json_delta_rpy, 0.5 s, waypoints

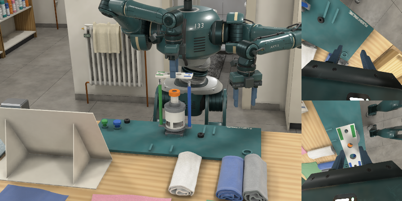R 427 4 272, 1 0 -100, -100 1 -1, 43. L 440 274 167, 1 0 -100, -35 94 0, 56. Base. Camera 2061 303 886, -89 -22 -40, -22 98 -4

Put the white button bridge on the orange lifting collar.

{"right": {"position": {"x": 0.0, "y": 0.0, "z": -12.0}, "grip": 0.31}, "left": {"position": {"x": -0.6, "y": -0.2, "z": 0.7}, "rotation": {"roll": -0.1, "pitch": 0.2, "yaw": 0.3}}, "base": {"forward": 0.0, "left": 0.1, "turn_left": 0.0}}
